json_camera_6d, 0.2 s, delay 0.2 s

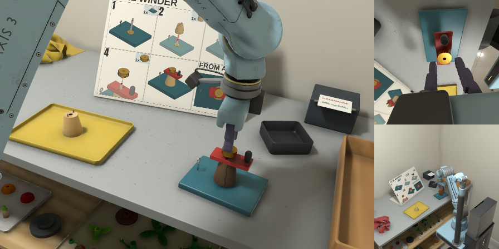R 85 18 662, -7 85 52, -30 48 -82, 33. Base. Camera 1287, 7 -85 -52
{"arm": {"position": [0.085, 0.018, 0.662], "rotation": [0.950, 0.218, -0.222, -0.302, 0.479, -0.824], "gripper": 0.033}, "base": [0.000, 0.000, 0.000]}

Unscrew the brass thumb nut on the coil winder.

{"arm": {"position": [0.096, 0.025, 0.654], "rotation": [0.312, 0.513, -0.799, -0.947, 0.107, -0.301], "gripper": 0.033}, "base": [0.000, 0.000, 0.000]}
